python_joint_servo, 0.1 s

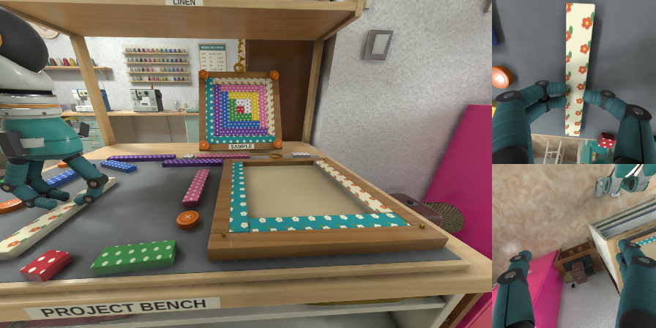R joints 97 126 -43 118 126 -109 -61, 294 -419 334, 0 0 -100, 0 100 0, 126, tips 0 -75 146, 12 74 147, -12 74 147. L joints 94 110 -96 134 -96 63 -21, 321 390 24, -2 4 -100, 37 -93 -5, 21, tips 0 21 129, 12 -17 130, -12 -17 131. Torso joints 409. Base. Head 18 22. Camera 188 28 195, 88 28 -37, 30 -95 0
right.servo_j([1.687, 2.193, -0.746, 2.059, 2.205, -1.895, -1.068])
right.gripper.move(0.126)
right.move_thumb(0.000, -0.075, 0.146)
right.move_index(0.012, 0.074, 0.147)
right.move_middle(-0.012, 0.074, 0.147)
left.servo_j([1.638, 1.921, -1.675, 2.347, -1.684, 1.094, -0.373])
left.gripper.move(0.021)
left.move_thumb(0.000, 0.021, 0.129)
left.move_index(0.012, -0.017, 0.130)
left.move_middle(-0.012, -0.017, 0.131)
torso.move(0.409)
base.move(0.000, 0.000, 0.000)
head.move(0.309, 0.384)

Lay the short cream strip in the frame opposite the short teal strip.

left.servo_j([1.666, 1.931, -1.640, 2.355, -1.637, 1.140, -0.363])
left.gripper.move(0.006)
left.move_thumb(0.000, 0.017, 0.128)
left.move_index(0.012, -0.014, 0.130)
left.move_middle(-0.012, -0.015, 0.130)
